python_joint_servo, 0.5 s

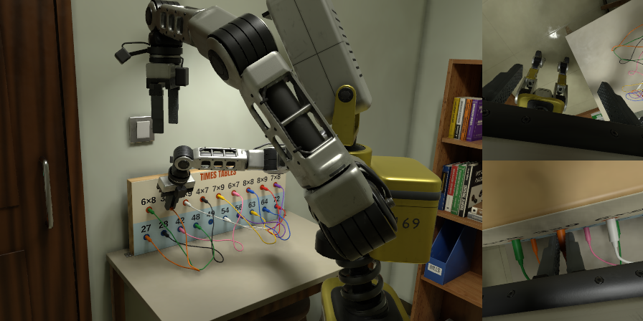R joints 46 63 -45 86 47 -81 66, 512 -497 164, 30 -35 -89, -76 -65 0, 10. L joints 144 -4 -116 59 -30 99 -126, 402 -43 523, 0 0 -100, 0 -100 0, 110. Torso joints 462. Base. Camera 176 805 668, 8 -97 -25, -100 -9 3
right.servo_j([0.808, 1.095, -0.793, 1.495, 0.814, -1.415, 1.156])
right.gripper.move(0.010)
left.servo_j([2.521, -0.078, -2.032, 1.025, -0.522, 1.722, -2.191])
left.gripper.move(0.110)
torso.move(0.462)
base.move(0.000, 0.000, 0.000)

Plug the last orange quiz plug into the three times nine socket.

right.servo_j([0.812, 1.092, -0.797, 1.499, 0.806, -1.426, 1.159])
right.gripper.move(0.025)
left.servo_j([2.521, -0.078, -2.032, 1.026, -0.522, 1.722, -2.191])
